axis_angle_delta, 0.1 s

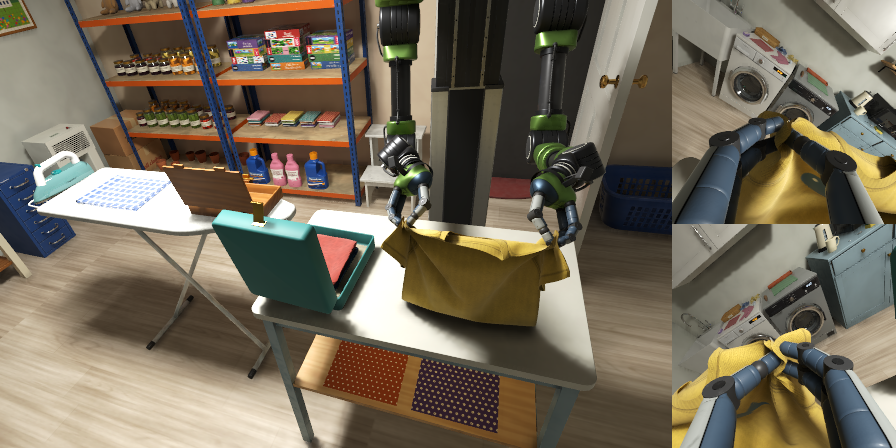R 742 -169 340, 93 -13 -34, -27 -86 -43, 0, tips 0 -11 144, 12 4 145, -12 3 145. L 783 110 340, 93 -13 -35, 5 -89 46, 0, tips 0 5 144, 12 -9 146, -12 -7 145. Base. Camera 1428 -114 846, -78 -23 -58, -20 97 -12

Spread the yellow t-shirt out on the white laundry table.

right position: 1.5 -0.4 3.0; rotation: -0.14 -0.99 0.00 5.4; thumb: 0.0 3.0 -1.8; index: 0.0 -2.1 -1.2; middle: 0.0 -2.1 -1.3
left position: 1.5 -0.4 3.1; rotation: -0.14 -0.99 0.00 5.4; thumb: 0.0 -2.8 -1.9; index: 0.0 2.3 -1.2; middle: 0.0 2.2 -1.1
base: 0.0 0.0 0.0
